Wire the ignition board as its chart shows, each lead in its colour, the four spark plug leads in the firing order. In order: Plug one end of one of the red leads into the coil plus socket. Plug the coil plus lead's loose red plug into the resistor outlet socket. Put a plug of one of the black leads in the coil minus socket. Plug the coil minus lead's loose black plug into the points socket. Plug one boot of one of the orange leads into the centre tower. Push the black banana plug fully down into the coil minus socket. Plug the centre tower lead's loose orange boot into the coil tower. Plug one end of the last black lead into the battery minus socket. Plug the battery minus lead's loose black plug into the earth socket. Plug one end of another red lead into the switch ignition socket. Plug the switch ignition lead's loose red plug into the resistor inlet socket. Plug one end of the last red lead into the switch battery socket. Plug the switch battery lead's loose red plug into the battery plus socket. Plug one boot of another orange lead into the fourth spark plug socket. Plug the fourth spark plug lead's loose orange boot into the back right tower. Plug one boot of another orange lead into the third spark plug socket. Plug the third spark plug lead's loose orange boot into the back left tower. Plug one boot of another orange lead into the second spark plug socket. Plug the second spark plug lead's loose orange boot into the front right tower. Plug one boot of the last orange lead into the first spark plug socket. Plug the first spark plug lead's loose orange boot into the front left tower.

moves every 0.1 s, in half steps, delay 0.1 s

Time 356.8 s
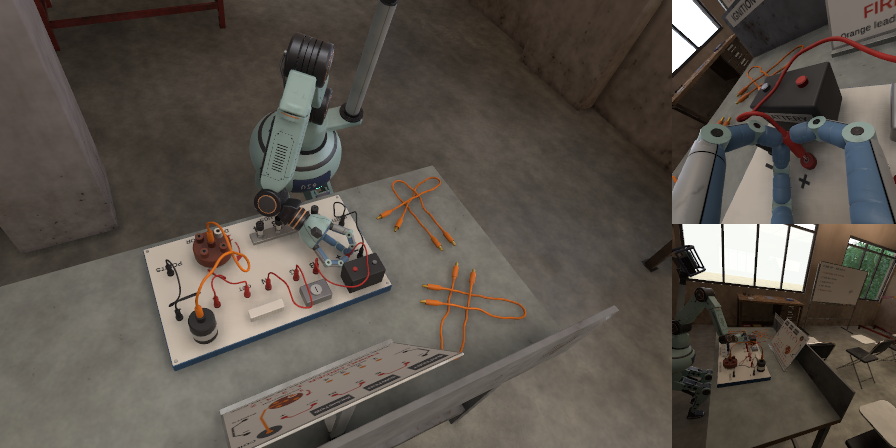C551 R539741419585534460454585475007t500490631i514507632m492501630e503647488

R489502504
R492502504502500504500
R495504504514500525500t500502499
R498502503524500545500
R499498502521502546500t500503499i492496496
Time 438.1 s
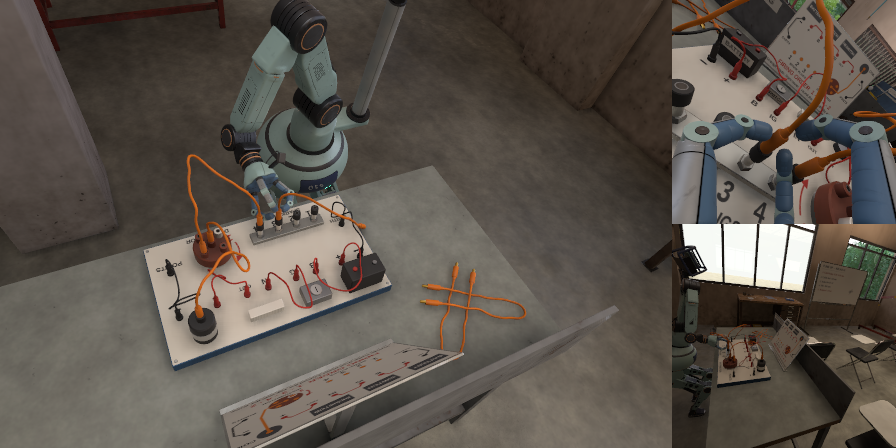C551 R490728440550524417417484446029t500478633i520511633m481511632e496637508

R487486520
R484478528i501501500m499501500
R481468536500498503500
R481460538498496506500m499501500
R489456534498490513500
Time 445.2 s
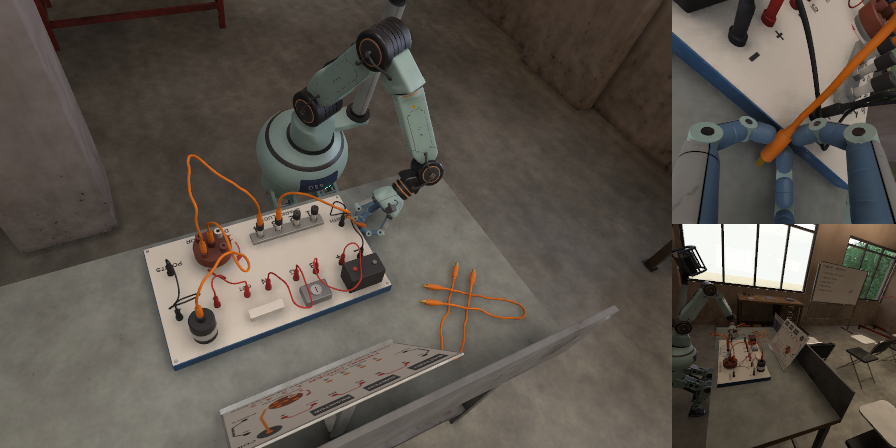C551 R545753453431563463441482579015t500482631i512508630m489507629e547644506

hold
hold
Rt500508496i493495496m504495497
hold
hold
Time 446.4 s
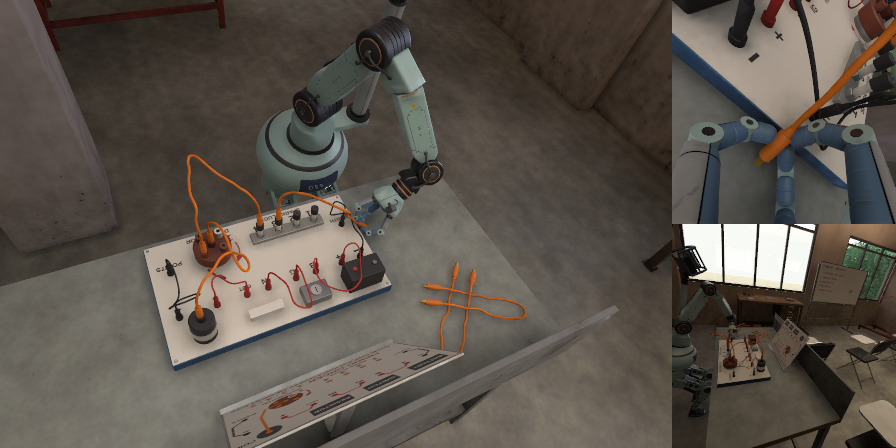C551 R545752453431563463441482579013t500483632i511509630m491507629e547643506

R500480500
R501476498
R501476498
R500478500
R500482500
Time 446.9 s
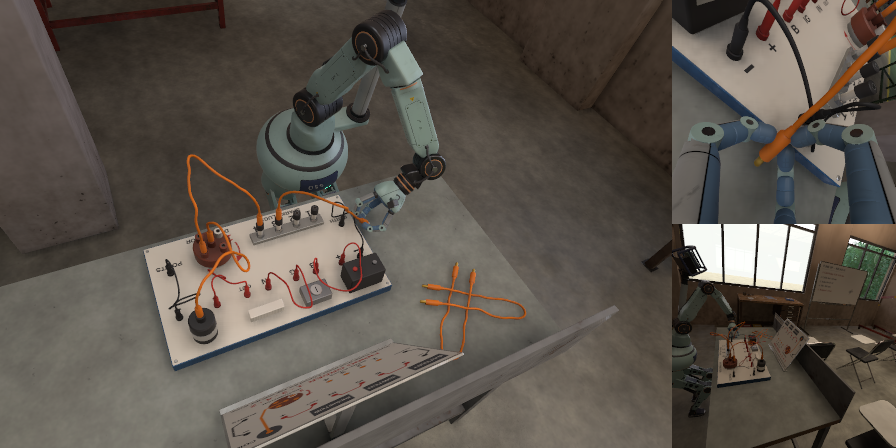C551 R545747453432563463441482579013t500483632i511509630m491507629e544641509

R500488500
hold
hold
hold
R497488498498498499500t500512493i489491492m509493493
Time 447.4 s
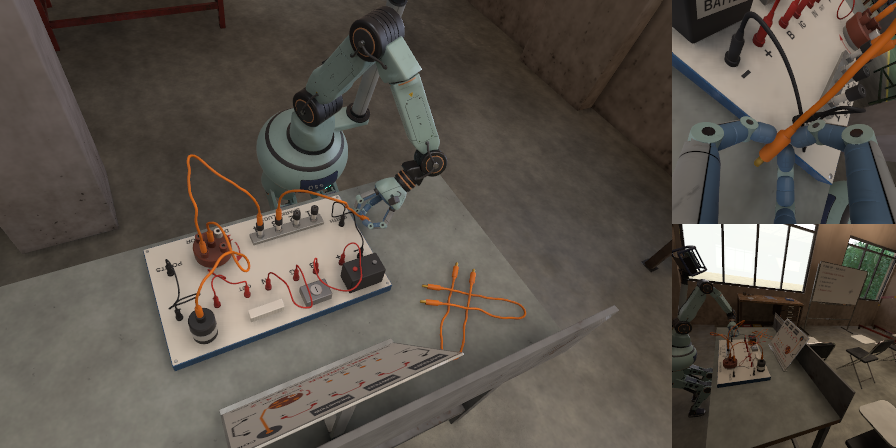C551 R545744453431563463441482579013t500483632i511509630m491507629e542640510

R495472494494498498500t500514491i486489489m512491491
R486454485490500497500t500515491m512491491
R476440475487502498500
R465424464484506498500m508490491
R456414455481508498500
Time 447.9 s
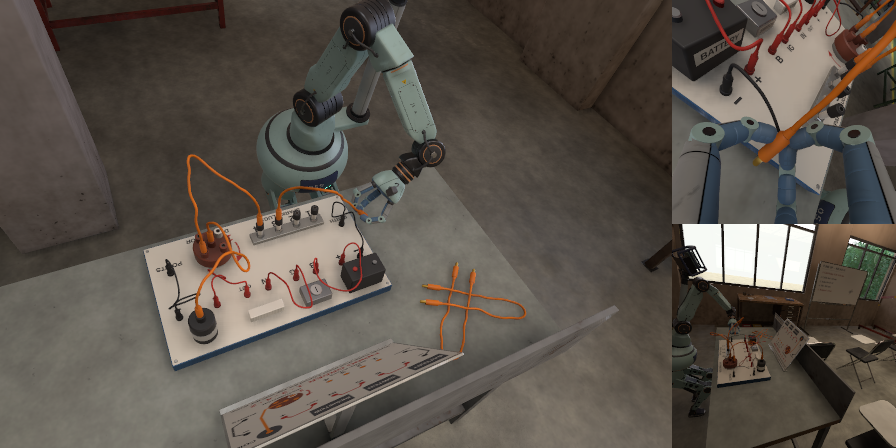C551 R541733448433561459441490580010t500483632i509508629m494507629e536636515

R448414446480512500500
R442418441480518503500
R434430441481520506500
R426444445486520509500
R416460445490522513500
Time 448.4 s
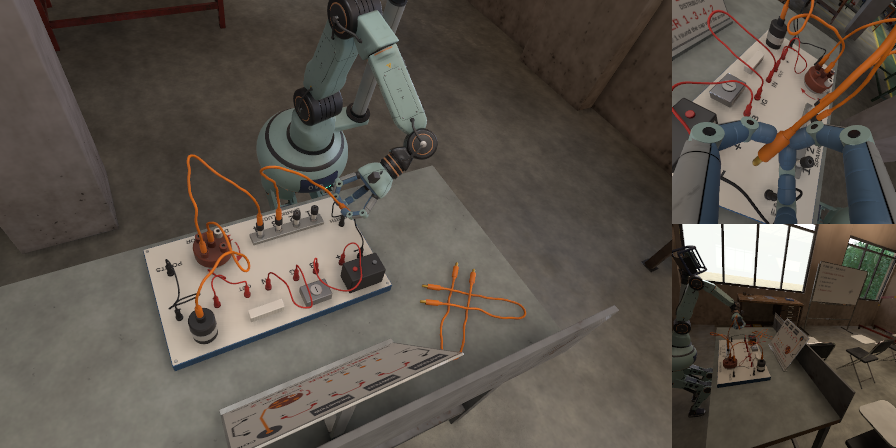C551 R525711433426553459454504589010t500483632i509508629m494507629e528633519

R408474446494522515500
R398490449497524518500
R395502456500524520500t500515490m508489492
R391514466503524520500i489489491
R389522474507524518500
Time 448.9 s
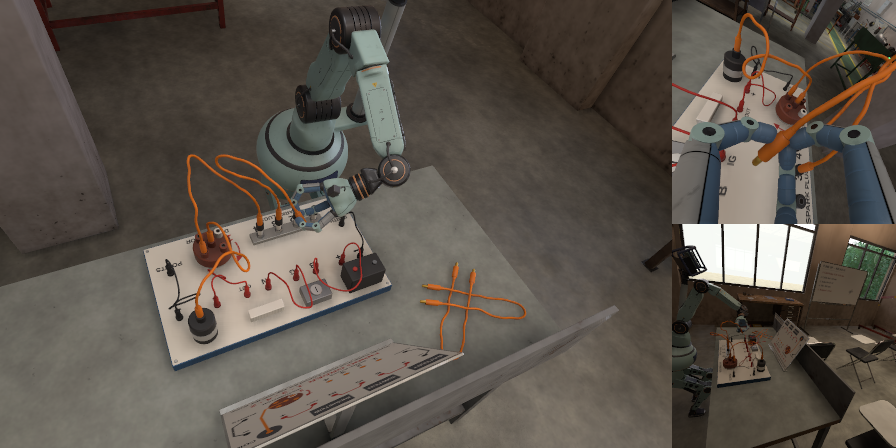C551 R498706420411540476475501597010t500483632i509508630m494507629e529637507

R390530483510522517500
R394536491512522517500
R400540497513522512500i489488490m507488491
R407540500513520510500
R420538503511516508500
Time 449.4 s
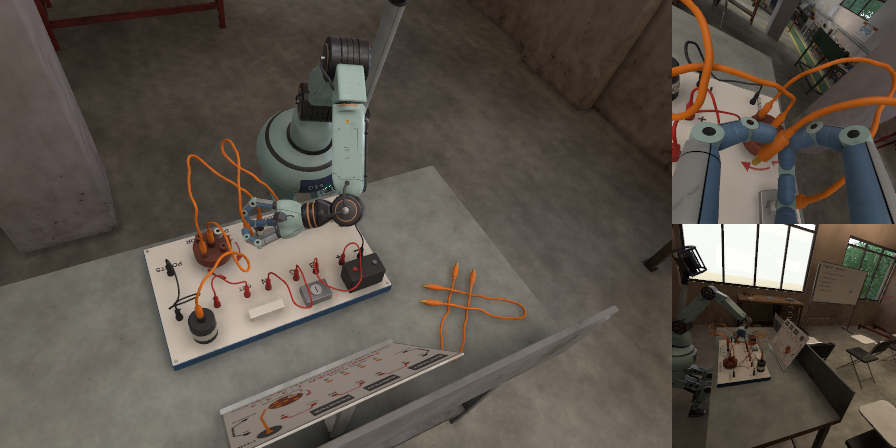C551 R468714418404529500497489599009t500483633i509508630m494507629e524647490

R435536504511512506500
R452532504508510503500
R468526503505508504500
R480518503
R490514503
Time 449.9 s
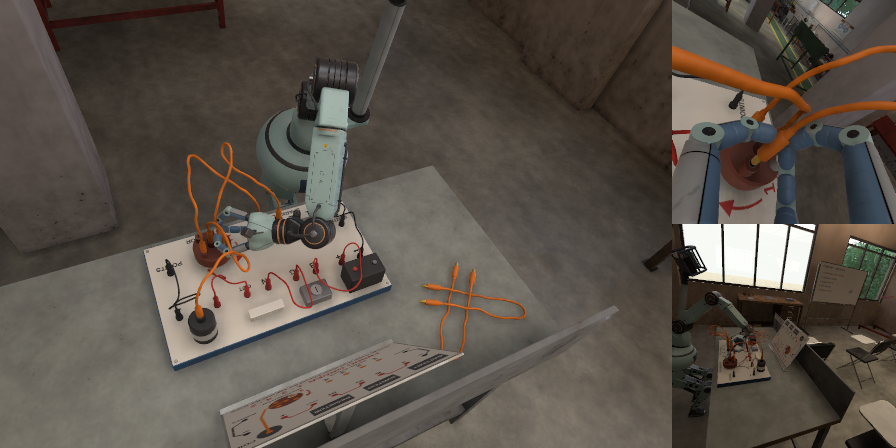C551 R454723419404524513509482598009t500483633i508508630m494507629e519655480

R497506500t500515489i491488491m507488491
R500502500501500498500
hold
R500500500
hold
R500502500503500500500
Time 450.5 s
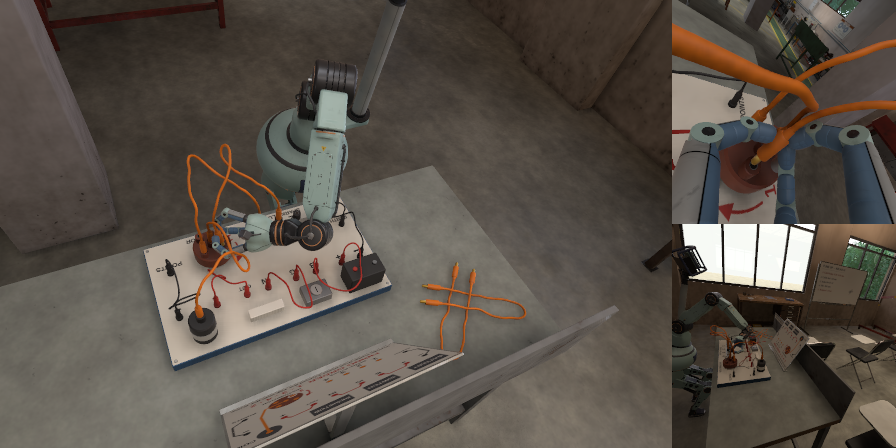C551 R453724419404524513508481598009t500483633i508508630m494506629e518656479

R500504500507500500500
R500508503508500499500
R500508503508500499500
R498508503
R498510503
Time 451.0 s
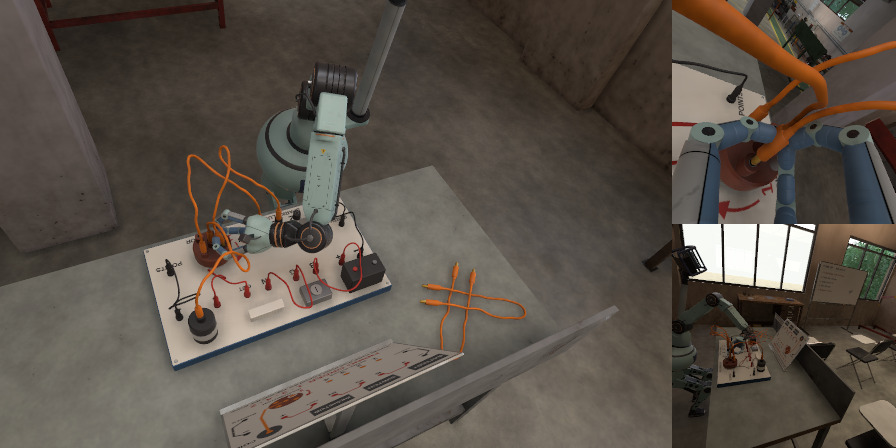C551 R453725420404524514508475597009t500483633i508508630m494506629e518657478

R498508503
R499506502
R499504502t500516489i492488492m506488492
hold
hold
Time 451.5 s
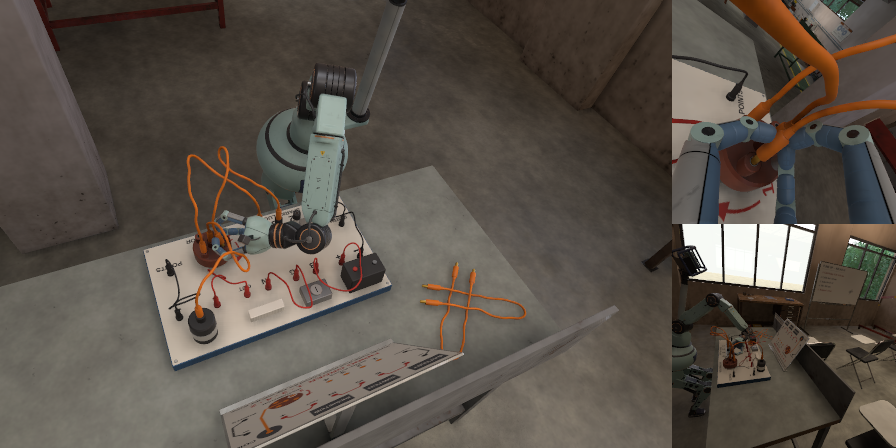C551 R453727420404524514508476597009t500483633i508508630m494506629e518657478

hold
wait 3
R503502500t500515489i494488493m504488493
R507502498t500514491i496489496m502489495
R510502497t500512491i498490496m500490496
R511502498t500512492i499491498m499491497
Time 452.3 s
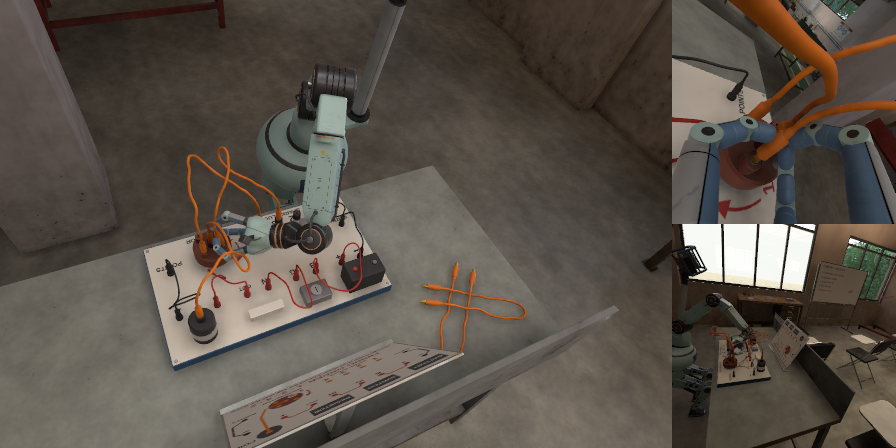C551 R454727420404524514508476597010t500482633i509508630m494506629e518657478

R511504498t500511492i500492498m499492497
R508504499
R506502499t500511493m500493498
Ri500493499
Rm500494498
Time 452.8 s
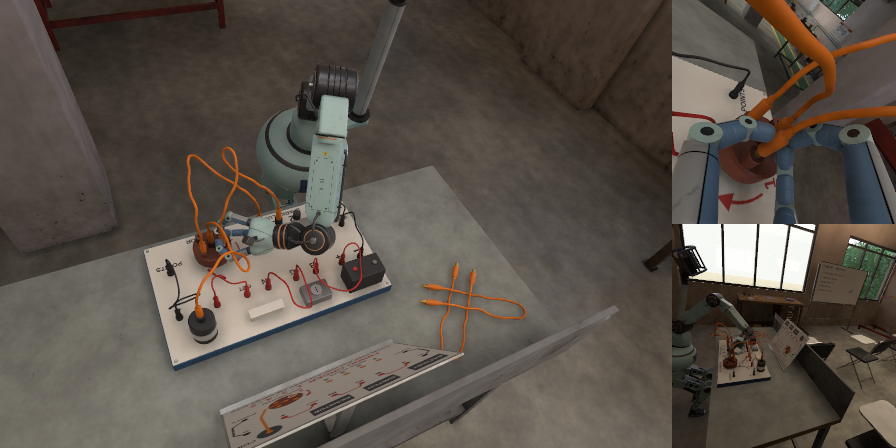C551 R455727420404524514508476597011t500481633i509507630m492506630e519657478

hold
hold
R503504500
Rt500517488i493489493m507490492
R502506501t500524481i484485483m515486482
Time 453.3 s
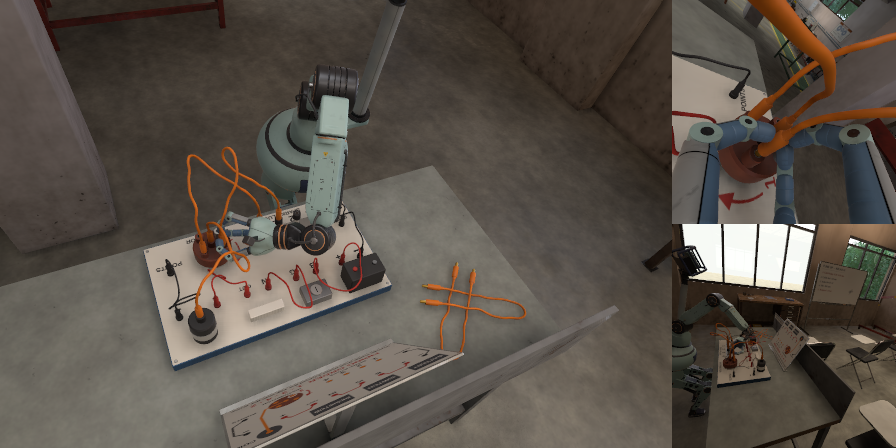C551 R455727420404524514508476597011t500482633i510507631m492506630e519658478

R500510500t500526477i481483479m518484477
R500512500i482484481m518484478
R500510500t500525479i484484484m517484480
R502512501t500524480m516484480
R502516501
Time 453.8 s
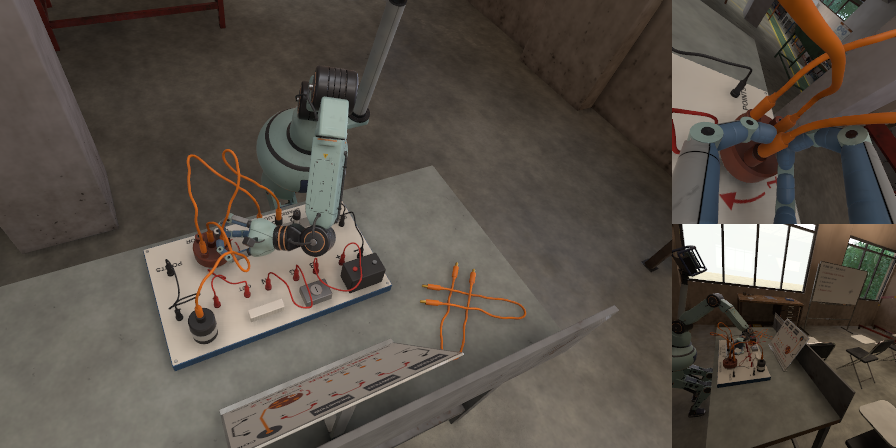C551 R455728420404524514508476597008t500483632i507507628m494506629e519658477

R502518501
R502518501
R502518501i485483485
R502518501
R502518501t500523482i480485480m518487479
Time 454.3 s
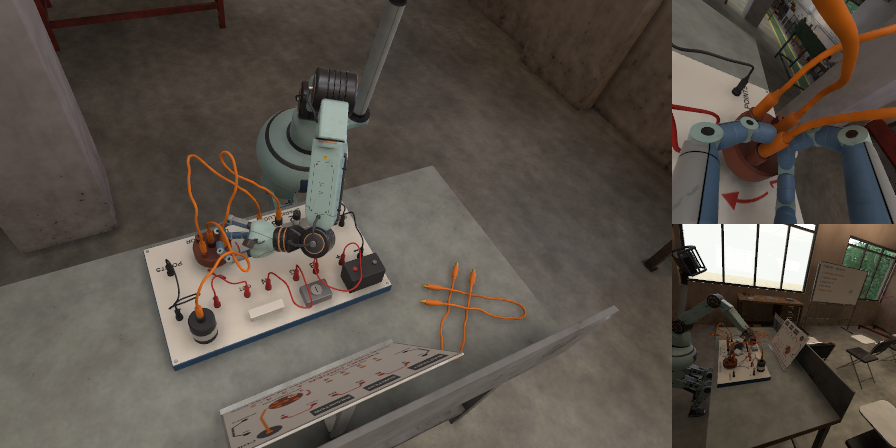C551 R455730420404524514508476597008t500483632i508507628m495506628e519659476

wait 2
R502516501
R502512501t500518487i484488486m514489485
R503508502t500507496i493495496m506496495
R503504502t500499500i500500501m499500500
R502502501t500497499i502501500m497501500
R502498501t500500499i500499500m500500499
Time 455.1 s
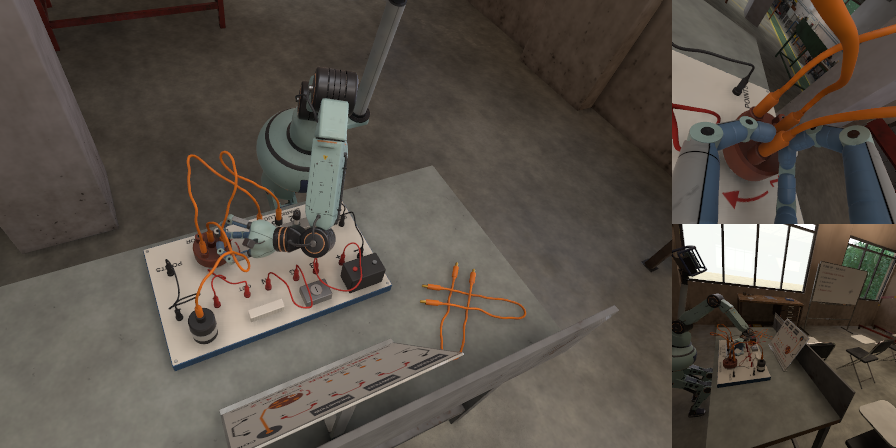C551 R455730420404524514508476597010t500481633i508508629m495507629e519659477

Rt500499499i501500500m498501500
R503496500t500496499i506502501m492504501
R508494499t500495499i510503502m490504502
R518492499m490503503
R531490496t500500501i506502502m493502502
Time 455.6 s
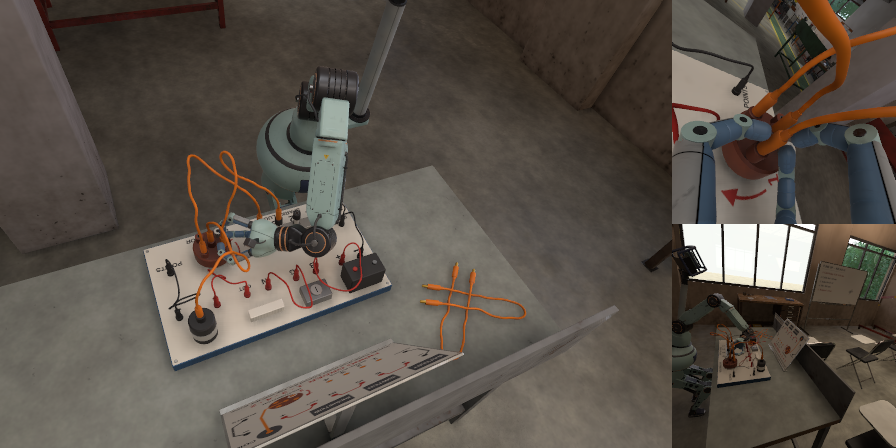C551 R456729420404524514508475597022t500476632i514510630m488510630e519658477

R540484493m495501502
R546472492t500501500i502501501
R550462493496500499500
R550454493487502498500i501500501
R549452494477506498500m499500500
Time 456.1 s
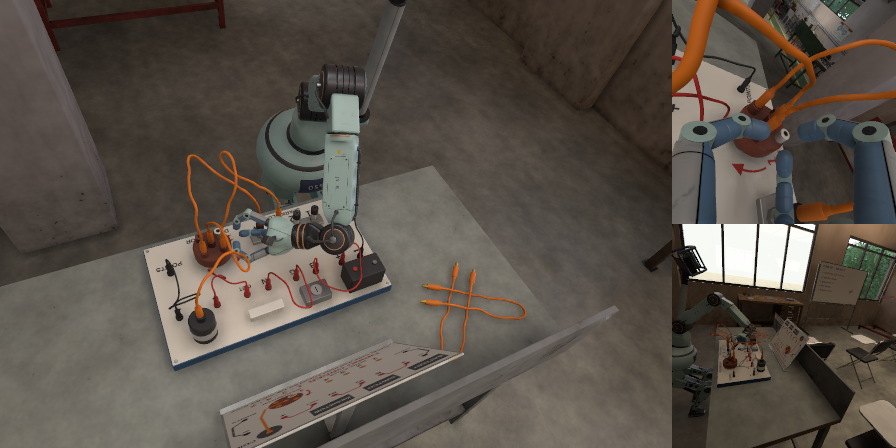C551 R467723418404524514508477597031t500476633i520512632m480512632e524656479

R549454494464510495500
R551460496452512491500
R555468496443514490500
R559478494438516489500
R564484495437518488500
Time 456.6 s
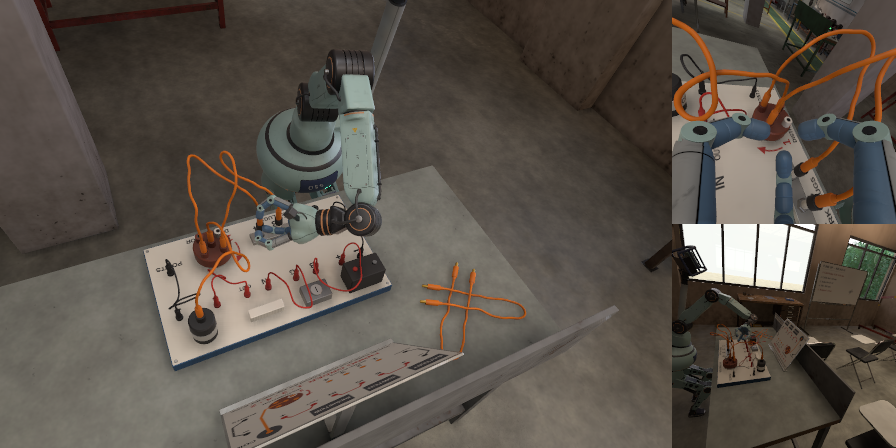C551 R482711417407535511517513598032t500476632i521512633m479512632e527651486

R566488495436520485500
R568490493438522483500
R568494493440526483500
R567496490442528481500
R567498488443530480500
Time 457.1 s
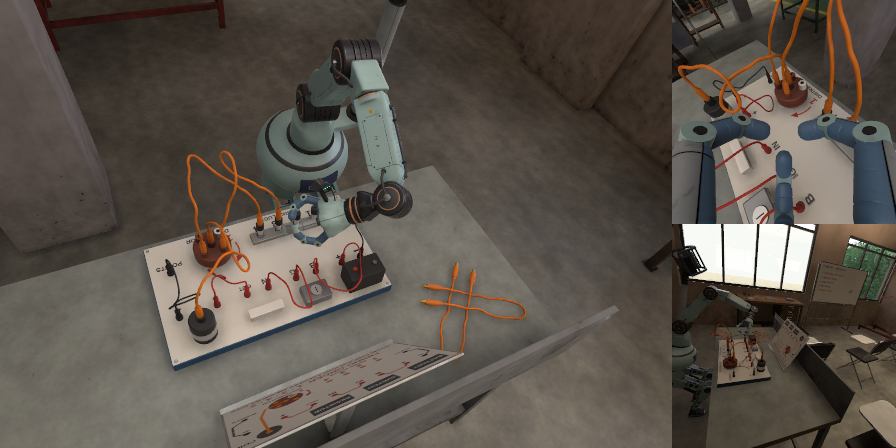C551 R500709415415552503539561569032t500476632i521512633m479512632e531647491

R567498488444532478500
R568502486447534478500
R568502486448536476500
R566502485449538474500
R566502485451540476500
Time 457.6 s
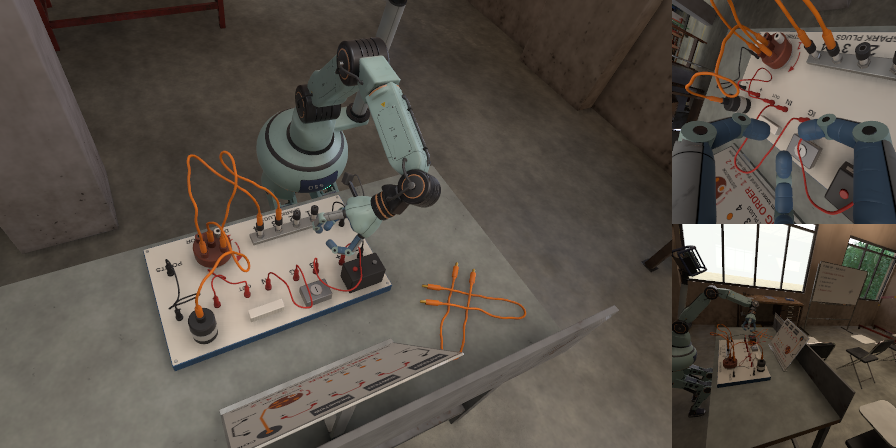C551 R520709411427568496567573515032t500476632i521512633m479512632e535648492

R569502484454542475500
R568502483458544473500
R566502485459546472500
R566502485459546472500
R569502484462548471500
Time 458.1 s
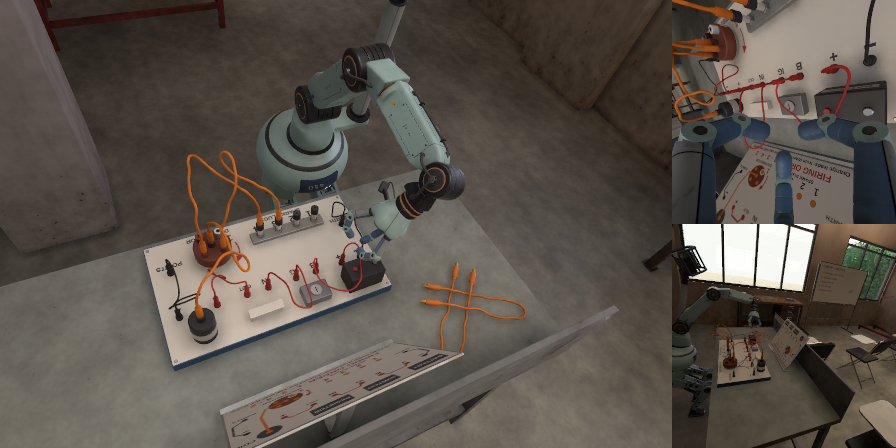C551 R539710407442581491575549456032t500476632i521512633m479512632e538650490

R568502486466550469500
R566504485468550469500
R566504485470552470500
R566510485473554470500
R564518485477556470500
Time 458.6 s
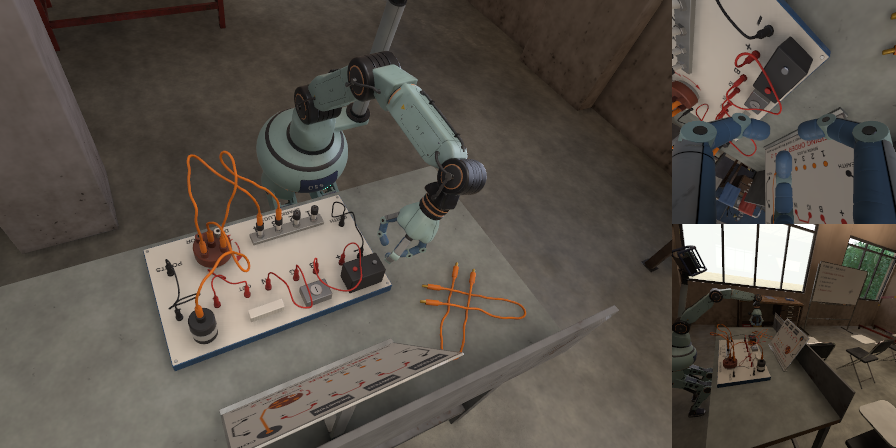C551 R558711402460591486551509414032t500476632i521512633m479512632e543654488

R557528488483558472500
R552540487486560475500
R548550486489562474500
R544554488492562477500
R541556488494562478500
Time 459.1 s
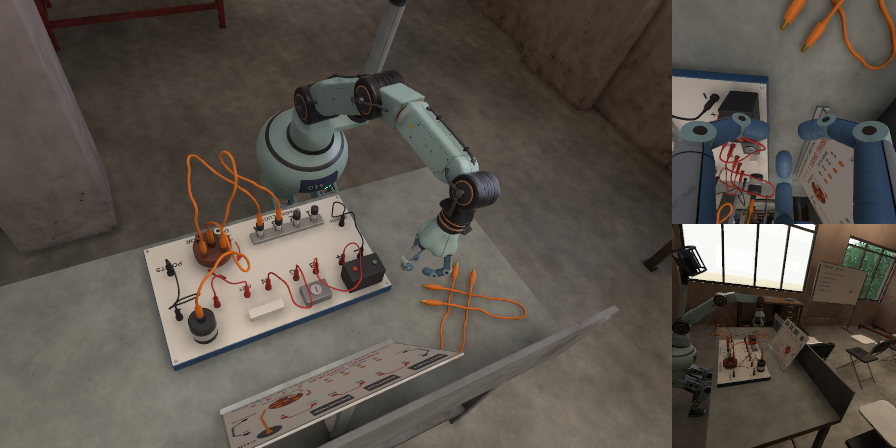C551 R575720399476596489496487401032t500476632i521512633m479512632e547663481

R543560490497564478500
R543560490498564479500
R543560490500564480500
R540556490500562483500
R534548491501556486500
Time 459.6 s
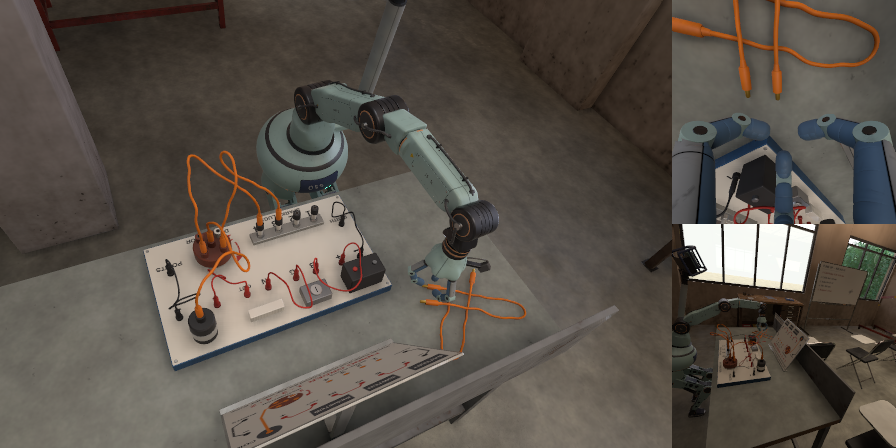C551 R587736396490599497437491423032t500476632i521512633m479512632e551676474

R530540493502546487500
R522528494503532490500
R512520497500520493500
R506510499500510497500
hold
